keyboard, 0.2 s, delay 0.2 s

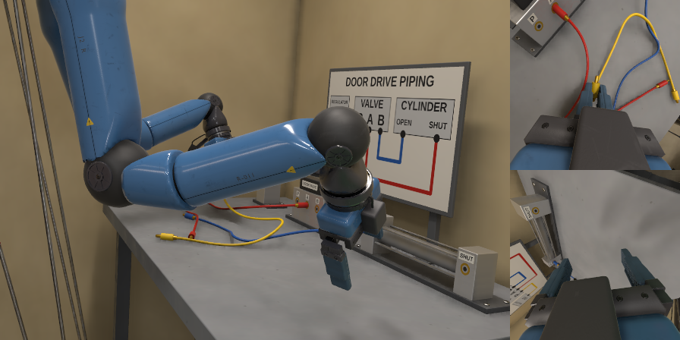R 166 212 774, 28 79 54, -52 60 -61, 94. L -39 216 1409, 38 87 -30, -59 -2 -81, 13. Base. Camera 321, 1 13 99, 100 -7 0

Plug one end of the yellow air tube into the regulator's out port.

L> a4 w50 q12 j1 x13
